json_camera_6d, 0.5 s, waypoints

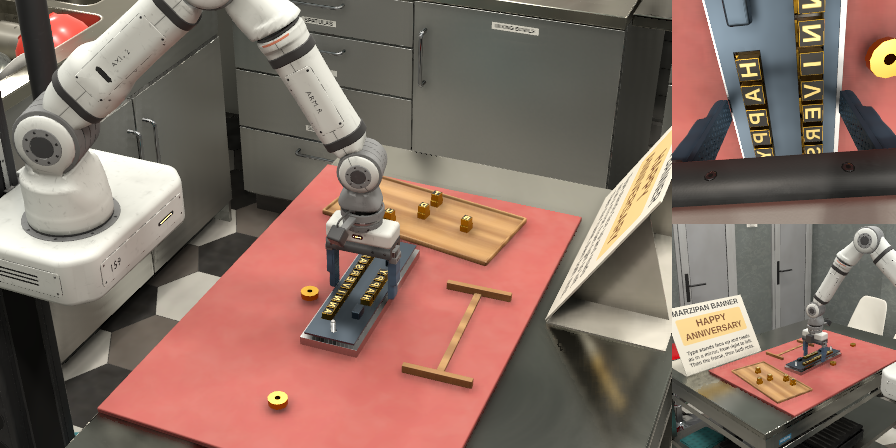R 45 99 1849, 2 85 53, -92 -19 34, 91. Base. Camera 1982, -2 -85 -53
{"arm": {"position": [0.045, 0.099, 1.849], "rotation": [-0.383, 0.493, -0.781, -0.923, -0.185, 0.336], "gripper": 0.091}, "base": [0.000, 0.000, 0.000]}

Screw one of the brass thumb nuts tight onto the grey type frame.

{"arm": {"position": [0.044, 0.091, 1.843], "rotation": [-0.383, 0.493, -0.781, -0.923, -0.185, 0.336], "gripper": 0.094}, "base": [0.000, 0.000, 0.000]}
